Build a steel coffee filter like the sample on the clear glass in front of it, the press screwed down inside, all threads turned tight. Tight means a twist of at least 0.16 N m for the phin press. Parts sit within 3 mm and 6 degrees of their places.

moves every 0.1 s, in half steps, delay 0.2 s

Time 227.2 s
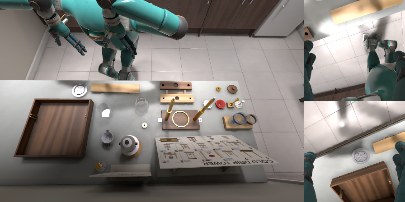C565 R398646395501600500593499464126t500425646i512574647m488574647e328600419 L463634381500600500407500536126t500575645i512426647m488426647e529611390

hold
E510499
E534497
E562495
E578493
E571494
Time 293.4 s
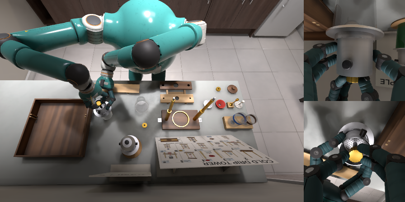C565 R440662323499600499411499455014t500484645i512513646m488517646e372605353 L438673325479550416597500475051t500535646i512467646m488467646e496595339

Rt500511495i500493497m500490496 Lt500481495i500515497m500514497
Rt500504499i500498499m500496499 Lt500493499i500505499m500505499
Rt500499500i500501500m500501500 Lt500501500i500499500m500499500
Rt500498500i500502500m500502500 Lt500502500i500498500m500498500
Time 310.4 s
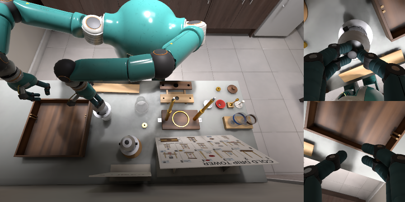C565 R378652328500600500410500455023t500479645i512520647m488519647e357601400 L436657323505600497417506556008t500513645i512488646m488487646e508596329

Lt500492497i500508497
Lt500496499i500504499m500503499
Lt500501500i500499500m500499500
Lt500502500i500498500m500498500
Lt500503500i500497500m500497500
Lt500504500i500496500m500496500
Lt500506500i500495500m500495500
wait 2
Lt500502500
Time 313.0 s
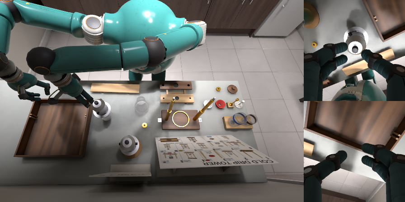C565 R378652328500600500411500455023t500479645i512520647m488519647e357601400 L432638317505600497417506556022t500520646i512481646m488481646e500592338

hold
hold
hold
hold
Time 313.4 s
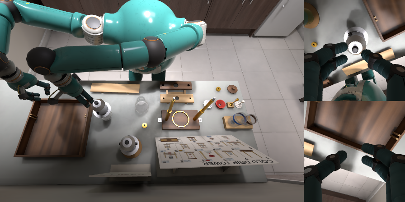C565 R378652328500600500410500455023t500479645i512520647m488519647e357601400 L432638317505600497417506556022t500520646i512481646m488481646e500592338

done
